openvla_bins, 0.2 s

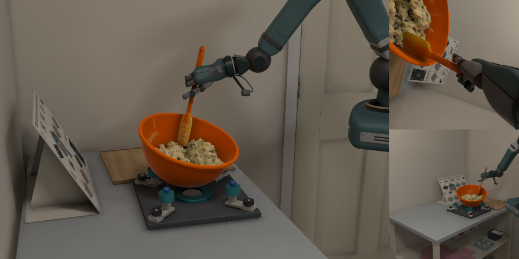R -34 -136 1555, -73 22 65, -65 9 -75, 0, tips 61 98 79, 23 47 57, 5 44 53. Base. Camera 606, 0 -96 -28

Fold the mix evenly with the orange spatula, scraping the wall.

159 144 128 118 127 135 0 130 127 129 128 128 128 128 128 128 128 128 128
